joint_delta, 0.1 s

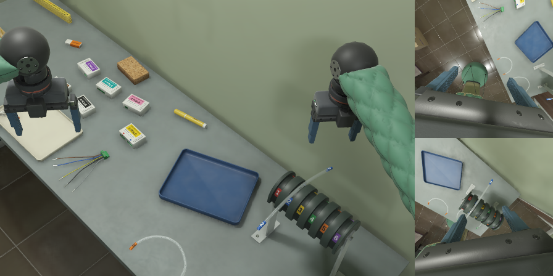R joints 0 115 15 97 117 -100 15, 596 -651 1193, 0 0 -100, -3 -100 0, 80. L joints 127 24 -93 98 -55 97 -105, 641 -42 1232, 0 0 -100, 0 -100 0, 110. Torso joints 509. Camera -127 -279 2084, 64 -8 -77, -11 -99 2

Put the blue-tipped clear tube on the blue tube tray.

R528492480540502506587465
